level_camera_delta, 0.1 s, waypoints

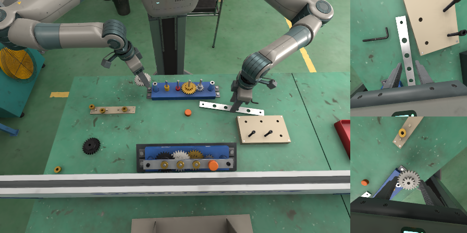R -158 627 509, 16 98 11, -55 0 84, 76. L 264 693 399, 0 100 0, -18 0 -98, 47. Base. Camera 736, -1 90 44, 100 1 0

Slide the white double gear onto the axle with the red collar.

R588477501500495498490 L499499501500500500500 B500500500
